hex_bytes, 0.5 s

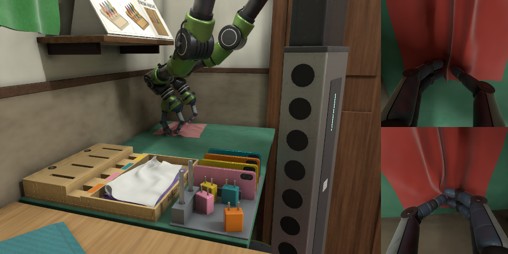R -19 335 1418, 0 100 0, -95 0 32, 0, tips 0 -5 139, 12 8 144, -12 9 144. L -84 333 1239, 0 100 0, 95 0 -32, 14, tips 0 21 145, 12 -11 147, -12 -9 147. Base. Camera 350, 0 25 97, 100 1 0

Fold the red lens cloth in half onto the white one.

8037FE7D7800800800E588006A789080093686C800920860800800800800800800D258007E27FF8007367F3800765803800800800
